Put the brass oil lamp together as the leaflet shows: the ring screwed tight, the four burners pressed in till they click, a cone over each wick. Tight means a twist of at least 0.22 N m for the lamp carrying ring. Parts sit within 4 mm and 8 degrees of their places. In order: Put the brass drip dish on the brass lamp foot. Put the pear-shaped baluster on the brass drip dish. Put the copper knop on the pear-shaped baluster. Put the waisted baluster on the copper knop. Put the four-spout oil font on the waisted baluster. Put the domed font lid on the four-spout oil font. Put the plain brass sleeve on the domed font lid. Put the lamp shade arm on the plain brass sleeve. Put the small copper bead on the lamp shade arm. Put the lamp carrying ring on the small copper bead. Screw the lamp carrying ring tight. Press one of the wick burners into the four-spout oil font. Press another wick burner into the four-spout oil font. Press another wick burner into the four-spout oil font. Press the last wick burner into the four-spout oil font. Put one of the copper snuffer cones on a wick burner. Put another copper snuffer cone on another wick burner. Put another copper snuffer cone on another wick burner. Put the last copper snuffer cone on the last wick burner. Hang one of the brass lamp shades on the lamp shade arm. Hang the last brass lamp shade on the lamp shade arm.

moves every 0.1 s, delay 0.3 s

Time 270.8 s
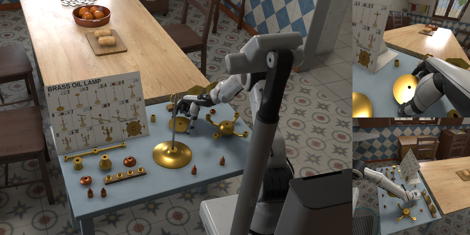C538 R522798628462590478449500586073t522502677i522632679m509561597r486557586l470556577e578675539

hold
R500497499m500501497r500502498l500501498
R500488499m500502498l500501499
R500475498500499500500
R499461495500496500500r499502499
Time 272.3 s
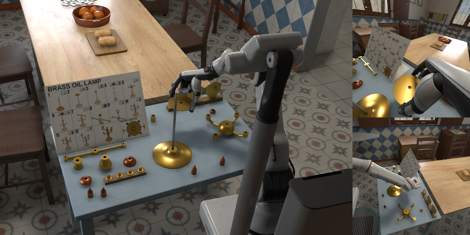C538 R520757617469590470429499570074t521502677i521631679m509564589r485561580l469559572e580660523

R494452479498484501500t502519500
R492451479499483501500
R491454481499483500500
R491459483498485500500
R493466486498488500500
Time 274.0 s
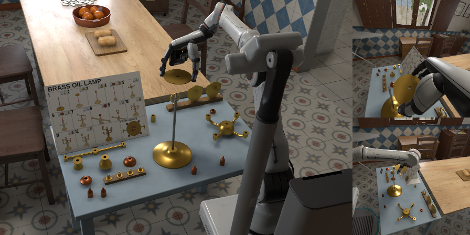C538 R513712596489590457403500525074t522502677i521631679m509564589r485561580l469559572e576657519

R500498471
R500499471501499499500
R500499473
R501501479
R501503485
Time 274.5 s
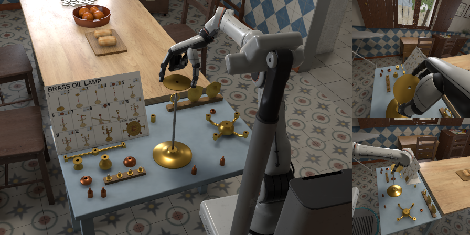C538 R513712584489590458403500525074t522502677i521631679m509564589r485561580l469559572e578651509

R501502493
R501499498500500500500
hold
hold
R501499499
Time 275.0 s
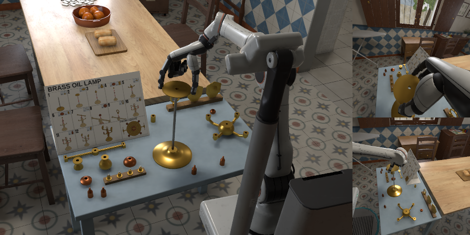C538 R512714577490591459403501525074t522502677i521631679m509564589r485561580l469559572e579647500

R501501499
R501502499
R501503499
R501503499
R501503499
R501503499
R501503499
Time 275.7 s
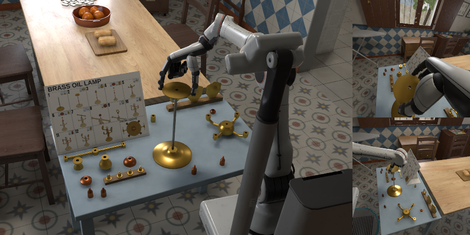C538 R512715576490591459403501525074t522502677i521631679m509564589r485561580l469559572e579647501

R501503499
R501503499
R501503499
R501503499
R501503499
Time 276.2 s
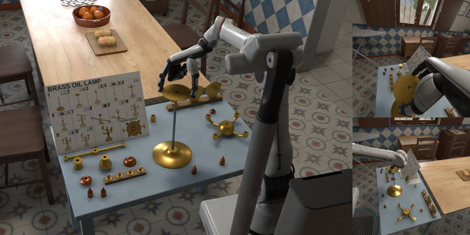C538 R512718576490590459403501525074t522502677i521631679m509564589r485561580l469559572e579647501

R501503499
R501503499
hold
hold
hold
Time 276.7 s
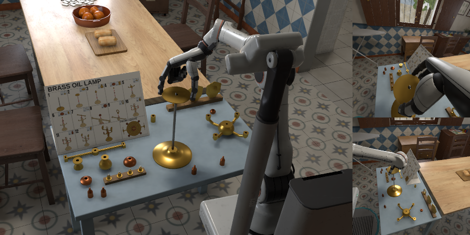C538 R512721576490590459403501525074t522503677i521632679m509564589r485561580l469559572e579648501

hold
hold
R502498499
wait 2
R502509500
R502522499
R502535499
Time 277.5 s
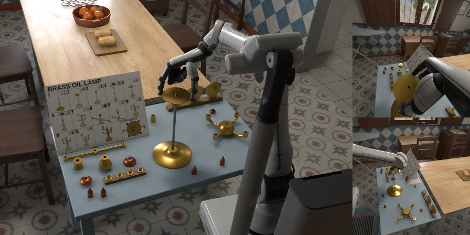C538 R512722576490591459403501525074t522503677i521632678m509564589r485561580l469559572e579648501

R502541499
R502546499
R502547499501500499500
R502548499
R502546499
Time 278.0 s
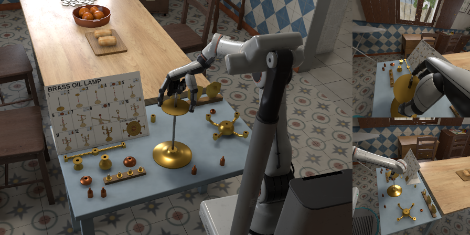C538 R512738576490590458403501525074t522503677i522632678m509564589r485561580l469559572e578649504

R503546499
R503547499
R502548499t502516501i500481501
R502546499
R503540499
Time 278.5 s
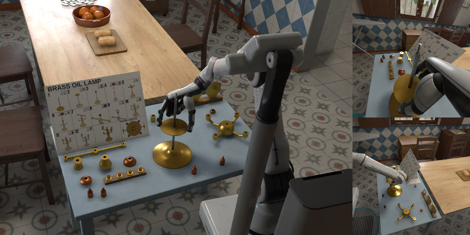C538 R512764576491590458403502524074t522504677i522633678m509564589r485561580l469559572e575654513

R503534499501501500500
R502525499
R502516499
R502508499t500516500i501479501
R502504499
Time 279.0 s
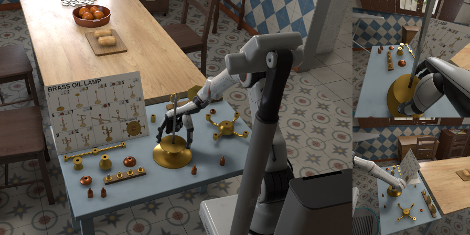C538 R512787577491590458403502525073t523504677i521634678m509564589r485561580l469559572e572662524

R502502499
hold
hold
Rt500508500i501490501
Rt500500501i499500500
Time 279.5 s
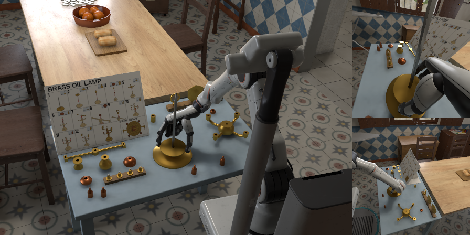C538 R512790577490591459403501525074t523504677i521633678m509564589r485561580l469559572e572664526

R503499500t500499500i500501500
R503497502t500498500i500501500
R503491508t500498500i500501501
R504485514t500497500i500501501
R504482517t499492500i500505500m500498506r500499502l501498504
R504484514t499492500i500504500m500497510r500497509
R503491508i500502500m500497511r500499507l501497508
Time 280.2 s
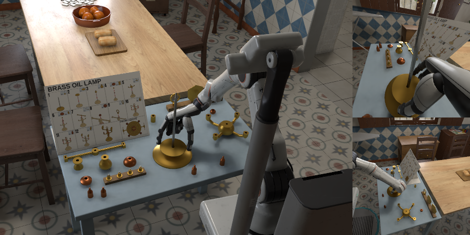C538 R513788579491591459403501525078t523501677i521637678m509564589r485561580l469559572e572664526

Rm500500509r500499503l500499505
Rm500501506r500500503l500500504
R500499499m500501504l501500502
Rr500500503l501500502
Rr500500503l501500502
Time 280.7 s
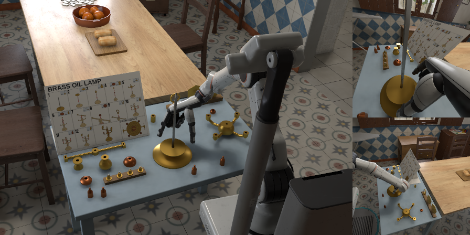C538 R515783584491591459403501525087t522493677i521641678m509561602r486559587l469556580e573664527

Rr500500503l501500502
R500499499r500499502l501500502
Rr500499502l500499501
hold
hold
R494492502500499500500t499504500i500495500l501500500
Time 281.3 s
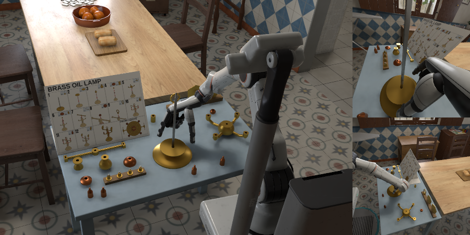C538 R515783584491591459403501525088t522492677i521641678m509562605r486558593l470556584e573664527

R485483506t499509500i500490500
R476474509501498500500t499509499i500490499
R470469511501497500500t500508499i500491499
R466467509501497500500t500509500i500489500
R462469506501497501500t500512500i500487500
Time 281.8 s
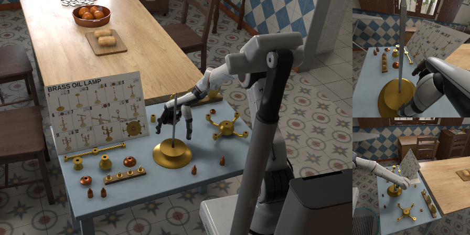C538 R510778586491591459403502524076t521499677i521632678m509562605r486557594l470555584e572664527

R458475498502497501500t500511500i500487500
R455484489503497501500t500510500i500488500
R456495479t500510500i500488500
R458503473502500501500t500510500i500489500
R460507470503500501500t500510500i500495500
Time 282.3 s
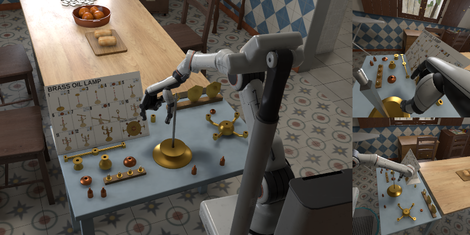C538 R489763589494592461402501518051t521515677i521613678m509562605r486557594l470555584e564666526

R461508468503501501500t500499500i500499500
R462509467503503501500t501503499i501494499m500500499r500500499l500500499
R462508467503503501500t500502500i500498500m500500501r500499500l500500501
R463507467504504501500t500505500r500500501l500500501
R464509467503505501500t500501500i499500500r500500501
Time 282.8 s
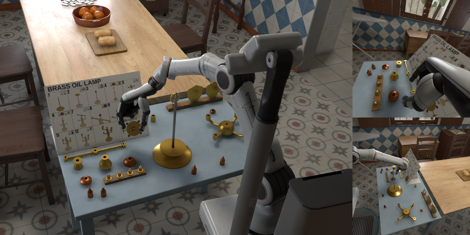C538 R465765575495593464401501517035t521526677i521603678m509562605r486557594l470555584e555665520

R473514473502505501500t501508499i501492499m500500497r500501497l501501498
R481520478502504501500t500502500i500501500m499500500r500500499l501500499
R491518486t500504500i500498500m499500500
R498513493t499498501i499504501m500500502l500500501
R502506498r500500501
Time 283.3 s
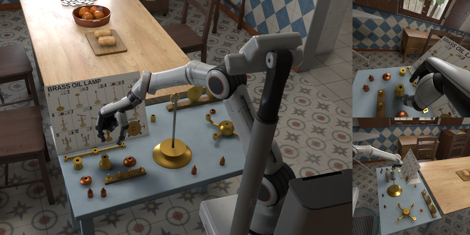C538 R446772560493595469403501524025t522533676i522597677m509562604r486557593l470556584e547663512

R502502498
hold
hold
hold
hold
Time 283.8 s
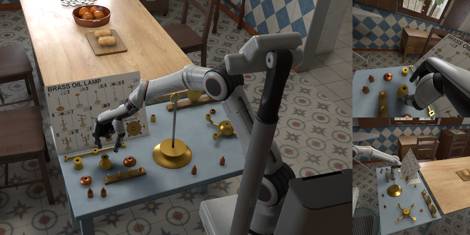C538 R444777557492595470403500525028t521532677i521601678m509561606r486557594l470556585e545664511

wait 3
R498508498
R495518495
R495523493
R497522492
R499517494501500500500
R500510496
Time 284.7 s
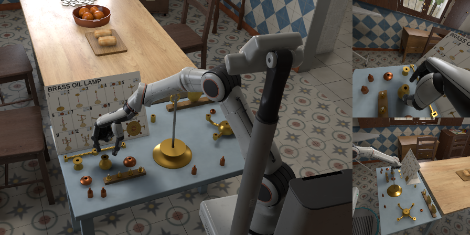C538 R442782556492595470403500525028t521532677i521601678m509561606r486557594l470556585e543666512

hold
R501500499
hold
hold
hold
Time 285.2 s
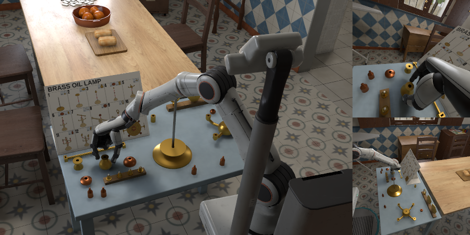C538 R441789554492595470403500525028t521532677i521601678m509561606r486557594l470556585e540669513

Rt500507500i500493500
Rt500513500i500487500
Rt500514500i501486500
Rt500513499
Rt500500499i500496499
Rt501506498i501490497m500500498r500500498l500500499
Rt501513496i502483495m500499495r500500496l501500496
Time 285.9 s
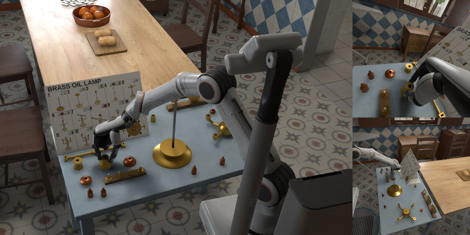C538 R441789554492595470403500525011t521544677i522590679m509561606r486557594l470556585e540669513

Rt502520494i503480493r500500496
R502493499m500500495r500500496l501501496
R502483500t502521494i503481494m500500495r500500496l501501496
R506470501r500501496
R513459503t502520494m500500496r500501496l500501497
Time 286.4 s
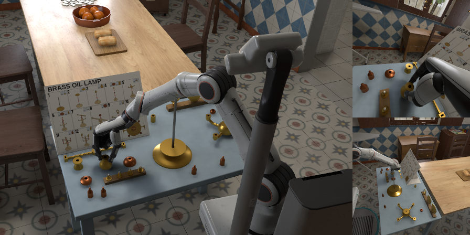C538 R441789554492595470403500525008t521544677i522587678m509561601r486557590l470556581e540669513

R521454504t503519494m500500496r500501496l500501497
R527453506
R531456506m500500496r499501496l500501497
R532456506
R531456506499500499500m500501497r500502498l500501498
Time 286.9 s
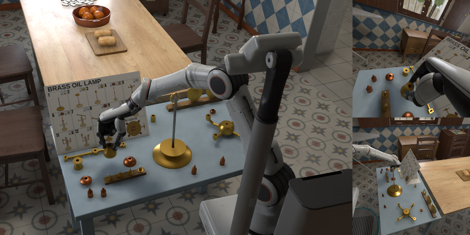C538 R448771555492595471403499525008t521545676i522587678m510561594r486558583l470558575e548661508

R531456506
R531457507m499502498r500502499
R531456507
R531457506
R532456506
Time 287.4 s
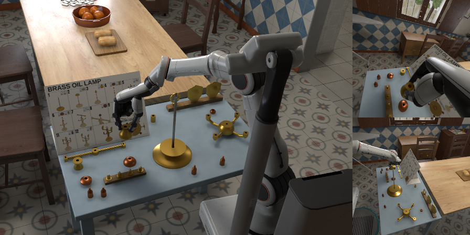C538 R465748558491595471403499526009t521545676i522587678m510563590r486560580l469559573e562650500

R532456506
R531456507
R531456507
R531457506
R530458506
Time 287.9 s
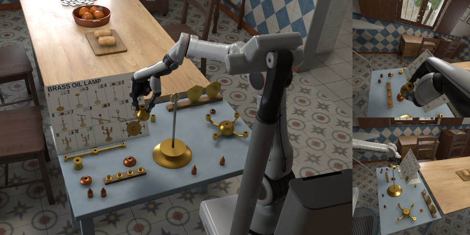C538 R482726561491595471403499526009t521545676i522587678m509564589r486560580l469559572e573645491

R526464505
R520472504
R513484503
R507493501
R503497500
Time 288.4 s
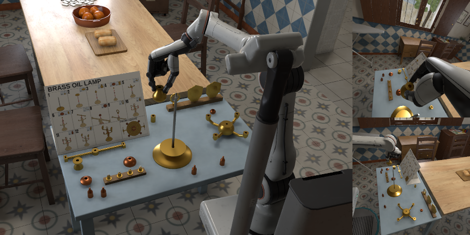C538 R497705564491595471404499526009t521545676i522587678m509564589r486560580l469559572e579643486

hold
hold
hold
hold
hold
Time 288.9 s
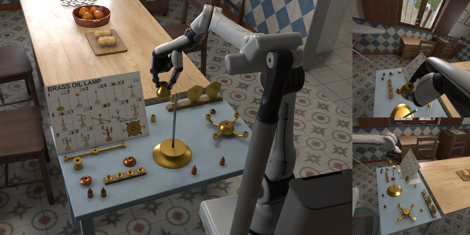C538 R499703565492595470403500526009t521545676i522587678m509564589r486560580l469559572e580643486

hold
R507498505500500501500
R513498511
R518499516500500502500
R520500517500501502500
R520499517t504518495r499501499
R519499516500500501500
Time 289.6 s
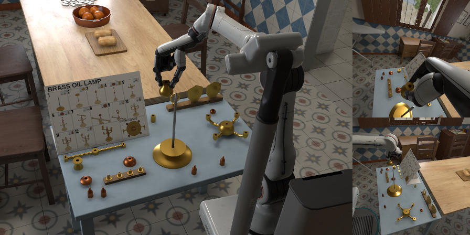C538 R503703568491595470403499526009t521545676i522587678m509564589r486560580l469559572e580643487

R514502512500500501500
R509504508
R504502503
R502499500500500500500
hold
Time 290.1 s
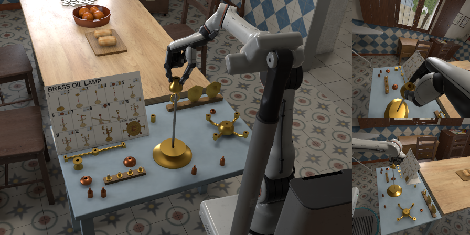C538 R511704576488595470404496527009t522545676i522587678m509564589r485561579l469559572e581644492

hold
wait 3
R501499499
hold
hold
hold
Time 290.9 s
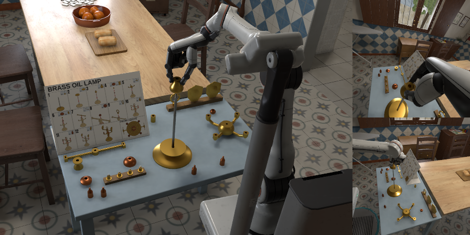C538 R512705577488595470404497527009t522545676i522587678m509564589r485561579l469559572e581644492

R501499499
R501501499
R501503499
R501503499
R501503499
R502503499
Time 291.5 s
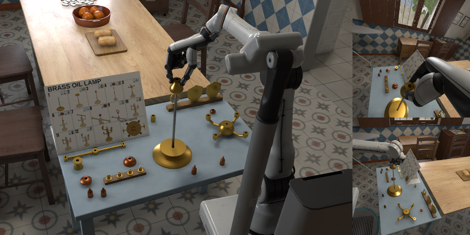C538 R512706577488595470404497527009t522545676i522587678m509564589r485561579l469559572e581644492

R502503499
R501503499
R501503499
R501503499t501519495i503480493
R501503499
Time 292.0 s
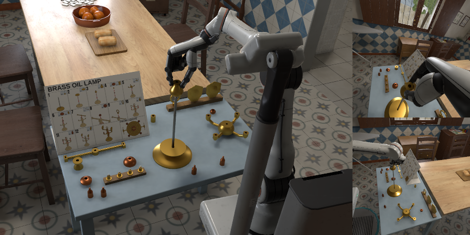C538 R512708576488595470404497527009t522545676i522587678m509564589r485561579l469559572e581644493

R501503499
R501504499
R501504499
R501502499
hold
